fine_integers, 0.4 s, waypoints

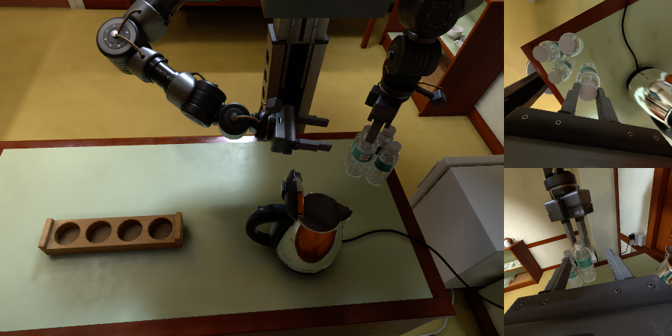R 509 -80 1026, 15 98 -8, 99 -15 0, 64. L 501 46 1014, 0 0 -100, 79 -61 0, 31. Camera 998 -328 1568, -59 11 -80, 10 99 5
50942,-7976,102562,-13880,-11887,-12758,6408,50072,4592,101396,-28174,-13893,-13,3082

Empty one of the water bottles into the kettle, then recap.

50573,-6398,102482,-13905,-11885,-12768,6408,50636,2891,104719,-29925,-9553,-4,0
